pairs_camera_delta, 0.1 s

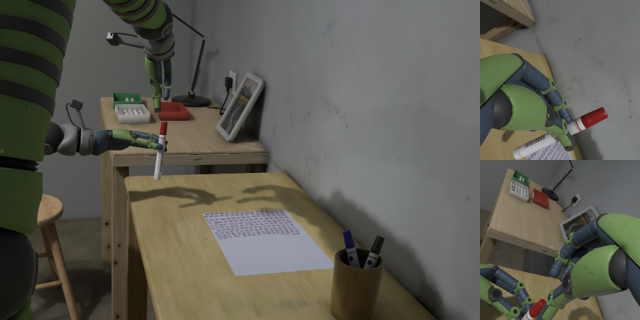R -178 -135 1262, -4 83 56, 8 -56 83, 39, tips 15 12 147, 23 66 144, 6 66 144. L -187 -34 1303, 94 17 -30, -31 7 -95, 11, tips 13 -29 146, 22 -54 144, 5 -55 144. Camera 528, 7 -95 -30

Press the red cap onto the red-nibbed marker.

R: position x=+2 y=+0 z=+7 rotation rx=-3.0 ry=-3.6 rz=-0.8 grip=-6 thumb thumb_x=+0 thumb_y=+3 thumb_z=+0 index index_x=+1 index_y=+0 index_z=+0 middle middle_x=+1 middle_y=+0 middle_z=+0 | L: position x=-1 y=+1 z=+0 rotation rx=+7.2 ry=+0.9 rz=-3.0 grip=-11 thumb thumb_x=+2 thumb_y=-28 thumb_z=-3 index index_x=-2 index_y=+17 index_z=-8 middle middle_x=+0 middle_y=+12 middle_z=-6
